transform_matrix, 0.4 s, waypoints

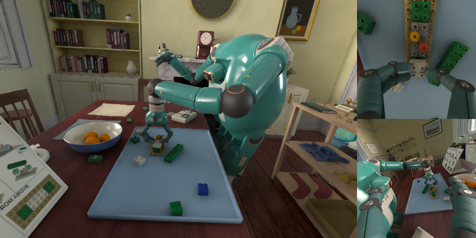R 352 -217 375, 8 99 -11, 95 -11 -28, 126, tips 0 -75 146, 12 74 147, -12 74 147. L 463 198 59, 0 0 -100, -97 25 0, 25, tips 0 23 131, 12 -18 131, -12 -18 131. Base. Camera 526 843 427, -22 -90 -37, -98 21 5
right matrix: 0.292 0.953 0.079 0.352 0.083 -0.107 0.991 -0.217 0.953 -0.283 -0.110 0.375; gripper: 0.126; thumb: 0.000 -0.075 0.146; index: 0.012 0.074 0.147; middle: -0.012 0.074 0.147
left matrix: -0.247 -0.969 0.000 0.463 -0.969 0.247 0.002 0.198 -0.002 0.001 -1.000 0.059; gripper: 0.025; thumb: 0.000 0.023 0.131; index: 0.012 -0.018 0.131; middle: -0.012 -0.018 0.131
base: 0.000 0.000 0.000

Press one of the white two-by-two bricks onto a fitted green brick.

right matrix: 0.292 0.953 0.079 0.352 0.082 -0.107 0.991 -0.217 0.953 -0.283 -0.110 0.375
left matrix: -0.239 -0.971 -0.018 0.462 -0.971 0.239 -0.003 0.194 0.007 0.017 -1.000 0.055; gripper: 0.010; thumb: 0.000 0.005 0.119; index: 0.012 -0.004 0.124; middle: -0.012 -0.003 0.123
